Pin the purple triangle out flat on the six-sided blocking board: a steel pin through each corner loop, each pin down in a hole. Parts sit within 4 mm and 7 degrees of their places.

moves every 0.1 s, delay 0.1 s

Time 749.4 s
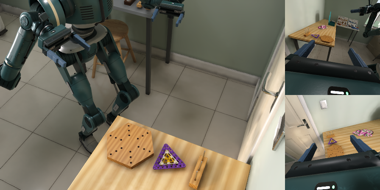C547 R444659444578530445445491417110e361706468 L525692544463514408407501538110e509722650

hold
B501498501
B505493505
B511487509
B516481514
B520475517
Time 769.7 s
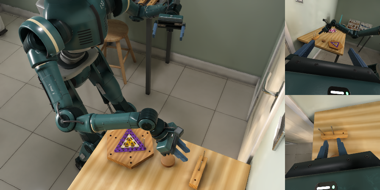C547 R543735390565573479469500405028e436711419 L526692515481514403402501520110e491722616

R506507497
hold
hold
R499501500
hold
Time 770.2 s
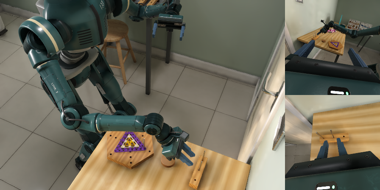C547 R545738389566572479469500405028e437711420 L526692515481514403402501520110e491722616

hold
R505501498500500500497
R510503496500500500493
R517505494
R521507493
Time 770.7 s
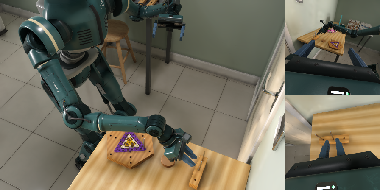C547 R548739388566572479469500405021e439709420 L526692515481514403402501520110e491722616

R519506494
R513504495
R506502497
hold
hold
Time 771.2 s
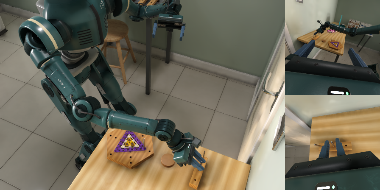C547 R555741386565573479469500405021e448704424 L526692515481514403402501520110e491722616

R500500500499501500479
hold
R500500500500500500500
hold
hold
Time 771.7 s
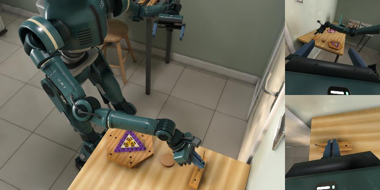C547 R555741386565572478469499405004e448704424 L526692515481514403402501520110e491722616

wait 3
R500494500
R500488500
R500480500
R499475501
R495473504500499501500
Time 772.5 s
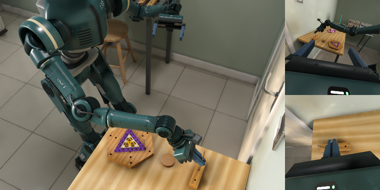C547 R555733386565572478469499405003e448702422 L526692515481514403402501520110e491722616

R489477509500498501500
R478486516500496500500e477515492
R467495524501494500500
R460500529501493500500
R457501531501492500500
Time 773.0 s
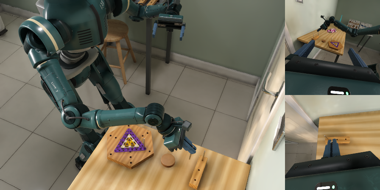C547 R541726395567572483476499403003e434710417 L526692515481514403402501520110e491722616

R455501532501491501500
R455501533500491501500
R454501534500492500500
R455501533501492500500e459510498
R455501533501492501500e459507499
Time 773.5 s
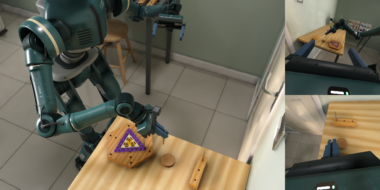C547 R517726413569572493491499400003e410717414 L526692515481514403402501520110e491722616

R456501532501492501500e459502499
R455501532501492500500
R455501532501492500500
R460502529501492501500
R467506525501493501500
